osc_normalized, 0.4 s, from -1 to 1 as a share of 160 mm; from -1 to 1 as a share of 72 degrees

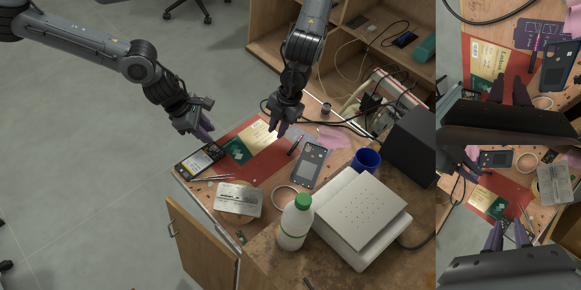R 523 91 908, 11 47 -87, 91 -40 -10, 26. L 503 310 822, 6 -15 -99, 86 51 -3, 22. Camera 1137 -42 1696, -58 15 -80, 27 96 -1

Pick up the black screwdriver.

[-0.043, 0.136, 0.138, 0.109, -0.070, 0.174, 0.45, 0.033, 0.450, -0.102, 0.103, 0.041, 0.099, 0.53]
